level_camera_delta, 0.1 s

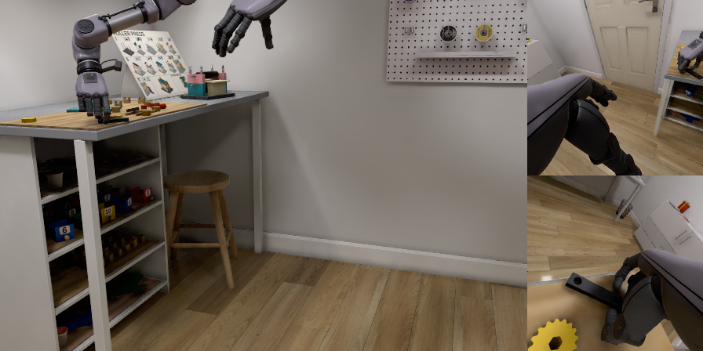R -431 193 1357, 0 100 0, 38 0 -93, 17, tips 16 24 109, 23 69 110, 5 43 74, -11 40 66, -27 38 59. L -40 -5 1105, -16 91 39, 90 -3 44, 96, tips 15 12 123, 26 -105 124, 5 -106 125, -16 -106 122, -40 -102 103. Base. Camera 998, 0 24 97, 100 1 0

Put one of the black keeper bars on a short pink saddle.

R500501500500499500501t500500500i500500500m500500500r500500500l500500499 B500500500
